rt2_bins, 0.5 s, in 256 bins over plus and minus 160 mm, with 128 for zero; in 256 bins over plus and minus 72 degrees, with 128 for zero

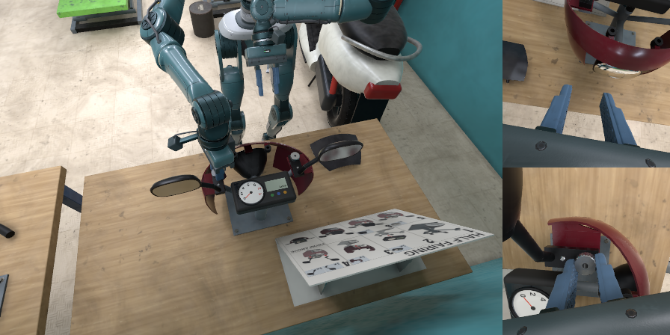R 639 -281 219, 10 -8 -99, -96 -25 -8, 23. L 429 -82 258, 64 -3 -77, -5 -100 0, 36. Base. Camera 947 -269 786, -46 12 -88, 24 97 1

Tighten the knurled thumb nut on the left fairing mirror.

0 130 128 129 141 126 31 207 128 128 128 128 128 128 171 128 128 128
